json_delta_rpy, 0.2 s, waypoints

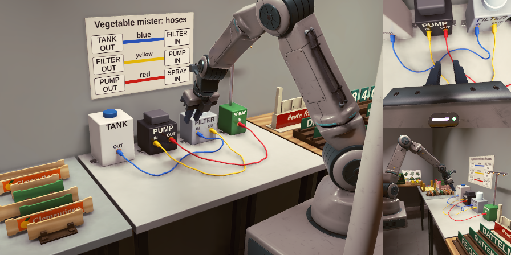R 605 63 1025, 50 -4 -87, -7 -100 1, 26. Camera -408 799 1490, 75 -55 -37, -58 -81 1

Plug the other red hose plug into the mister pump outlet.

{"done": true}
